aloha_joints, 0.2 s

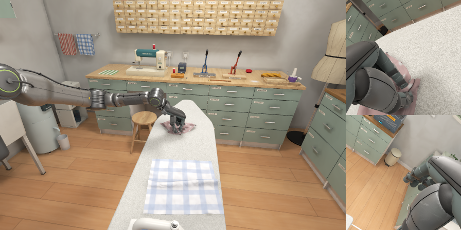R joints 121 7 35 13 -115 27, 708 44 1567, 0 0 -100, 100 0 0, 114, tips 18 -13 147, 25 124 148, 5 125 149, -15 125 145, -33 123 122. L joints 10 59 90 39 -67 33, 603 678 898, 1 0 -100, -89 -46 -1, 0, tips 18 -45 148, 19 -67 151, 7 -52 88, -11 -48 78, -25 -46 71. Torso joints 772. Camera 686 -169 1469, -11 87 -48, 99 14 1
[0.181, 1.023, 1.569, 0.686, -1.177, 0.573, 0.00, 0.018, -0.045, 0.148, 0.019, -0.067, 0.151, 0.007, -0.052, 0.088, -0.011, -0.048, 0.078, -0.025, -0.046, 0.071, 2.111, 0.116, 0.618, 0.233, -2.007, 0.470, 1.00, 0.018, -0.013, 0.147, 0.025, 0.124, 0.148, 0.005, 0.125, 0.149, -0.015, 0.125, 0.145, -0.033, 0.123, 0.122, 0.772]

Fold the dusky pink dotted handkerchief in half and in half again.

[0.179, 1.019, 1.565, 0.689, -1.182, 0.568, 0.00, 0.018, -0.051, 0.148, 0.020, -0.058, 0.149, 0.007, -0.052, 0.088, -0.011, -0.048, 0.078, -0.025, -0.046, 0.071, 2.115, 0.116, 0.609, 0.233, -2.002, 0.469, 1.00, 0.018, -0.013, 0.147, 0.025, 0.124, 0.148, 0.005, 0.125, 0.149, -0.015, 0.125, 0.145, -0.033, 0.123, 0.122, 0.771]
